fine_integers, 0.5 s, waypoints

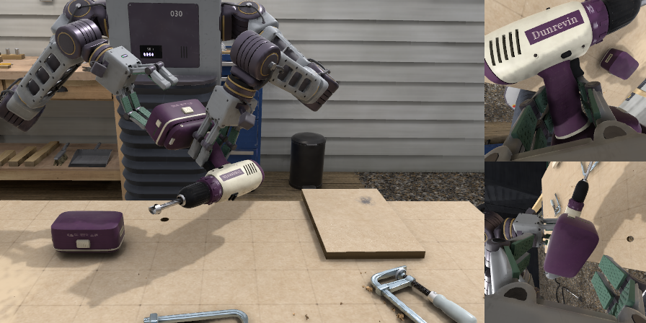R 571 48 1096, 29 78 -56, -32 -47 -82, 104. L 625 156 1003, -11 -40 -91, 69 -69 22, 46. Camera 1510 198 1324, -93 3 -36, 3 100 2
57067,4753,109631,-20974,5332,-1272,10390,62475,15628,100333,25869,10089,-3588,4585

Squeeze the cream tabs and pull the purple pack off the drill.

58780,8907,106031,-20631,5446,-931,10392,62481,15826,100933,25751,9998,-3492,3675
